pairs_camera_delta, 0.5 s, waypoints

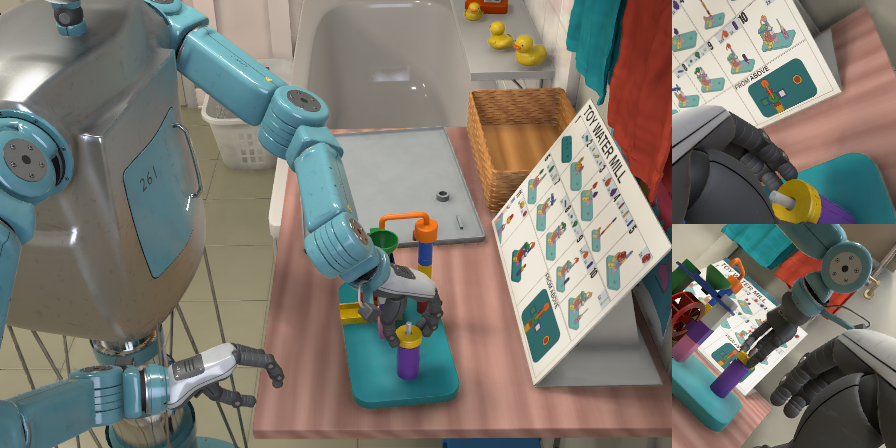R -106 229 1103, 67 47 58, 69 -69 -24, 36, tips 15 21 125, 21 72 125, 5 73 126. L 110 162 1171, 4 81 59, -89 30 -35, 37, tips 15 -21 125, 21 -73 125, 4 -73 125. Base. Camera 930, -4 -81 -59

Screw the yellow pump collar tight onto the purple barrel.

R: position x=+0 y=+0 z=+0 grip=-1 thumb thumb_x=+0 thumb_y=+0 thumb_z=+0 index index_x=+0 index_y=+1 index_z=+0 middle middle_x=+0 middle_y=+0 middle_z=+0 | L: position x=+1 y=+2 z=+1 rotation rx=+1.2 ry=+24.4 rz=+17.6 grip=-18 thumb thumb_x=+0 thumb_y=-7 thumb_z=-1 index index_x=+0 index_y=+6 index_z=+0 middle middle_x=+0 middle_y=+4 middle_z=-1 | base forward=+0 left=+0 turn_left=+0.0
